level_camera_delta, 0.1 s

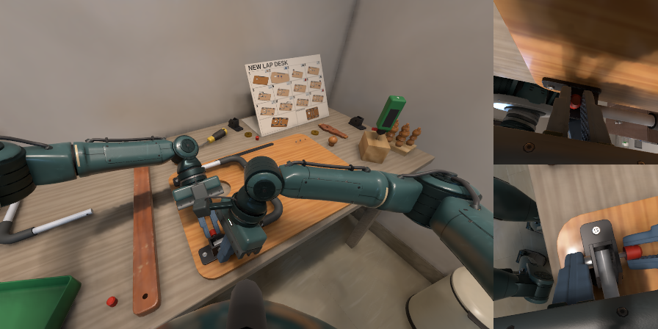R -50 417 192, -37 91 -21, -47 1 88, 0. L -84 419 253, 36 66 -66, 88 0 47, 13. Base. Head 0 40. Camera 457, 0 64 77, 100 0 0

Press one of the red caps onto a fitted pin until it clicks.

R499499501500500500500 L503501495500500500487 B500500500
